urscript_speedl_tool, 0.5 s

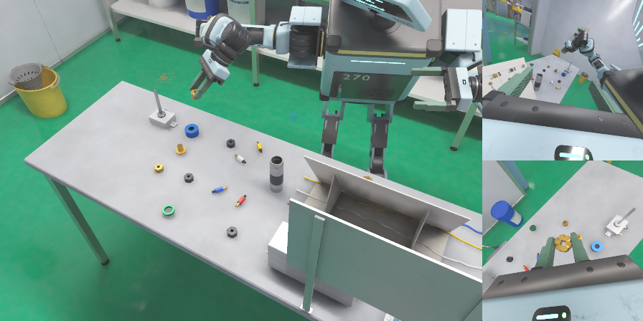R -187 786 1015, -66 71 -27, -37 0 93, 31. L 425 692 863, -98 7 18, 17 -14 98, 110. Camera 1073, -4 74 67, 100 6 0

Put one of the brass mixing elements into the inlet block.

speedl(in_tool([0.008, 0.220, 0.107, -0.33, 0.01, 0.32]), a=5) # right
rq_move(206) # right
speedl(in_tool([0.000, 0.000, 0.000, 0.00, 0.00, 0.00]), a=5) # left
rq_move(0) # left
